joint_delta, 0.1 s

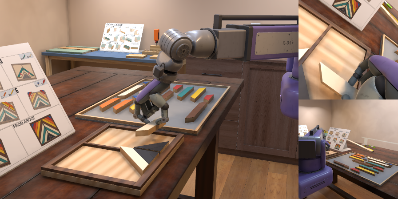R joints -49 91 79 -18 -81 61, 475 425 58, -27 6 -96, 94 -19 -27, 3, tips 18 30 105, 18 63 105, 7 33 70, -8 29 64, -17 31 56. Torso joints 680. Base. Camera 177 1310 392, 32 -91 -27, -94 -33 1

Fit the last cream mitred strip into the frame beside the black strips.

R469498533476429715497t500508495i502491496m500500500r500500499l500500501
